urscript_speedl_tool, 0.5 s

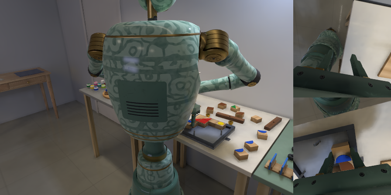R 221 574 982, 0 100 0, -70 1 72, 43. L -38 542 1092, 0 100 1, 77 -1 64, 49. Base. Camera 628, -2 38 92, 100 4 0

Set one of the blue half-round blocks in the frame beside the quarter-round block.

speedl(in_tool([-0.009, 0.011, 0.031, -0.01, 0.01, 0.00]), a=5) # right
rq_move(128) # right
speedl(in_tool([0.000, 0.000, 0.000, 0.00, 0.00, 0.00]), a=5) # left
rq_move(140) # left
set_base([0.000, 0.000, 0.000])
